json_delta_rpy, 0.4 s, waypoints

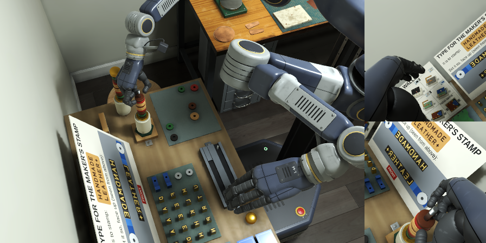R 546 -164 1028, -15 23 -96, 83 56 0, 24, tips 16 20 107, 16 74 108, 6 44 74, -10 41 65, -22 39 59. L 421 319 1261, 25 -4 -97, -95 16 -26, 96, tips 15 12 123, 21 -106 124, 4 -106 125, -13 -107 122, -28 -104 102. Base. Camera 669 549 2022, -19 -50 -85, -94 35 0

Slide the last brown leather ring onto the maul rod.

{"right": {"position": {"x": -24.5, "y": -79.6, "z": 36.8}, "rotation": {"roll": 0.0, "pitch": 0.0, "yaw": 2.9}, "grip": 0.24, "thumb": {"thumb_x": -0.1, "thumb_y": -0.1, "thumb_z": 0.0}, "index": {"index_x": -0.1, "index_y": -0.4, "index_z": -0.1}, "middle": {"middle_x": 0.0, "middle_y": 0.0, "middle_z": 0.1}, "ring": {"ring_x": 0.0, "ring_y": -1.0, "ring_z": 0.9}, "little": {"little_x": 0.2, "little_y": 0.0, "little_z": 0.2}}, "left": {"position": {"x": -0.2, "y": -0.2, "z": 0.1}}, "base": {"forward": -0.1, "left": 0.1, "turn_left": 0.0}}
